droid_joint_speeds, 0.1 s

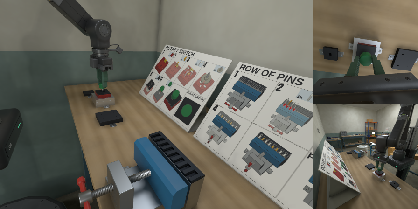R joints -25 34 96 0 50 6, 488 126 96, 0 0 -100, 33 -94 0, 31. Torso joints 484. Camera 372 -630 351, 43 80 -42, 90 -44 8

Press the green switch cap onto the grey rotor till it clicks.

[0.00, 0.05, 0.02, 0.00, -0.08, 0.00, 1.00, 0.000]
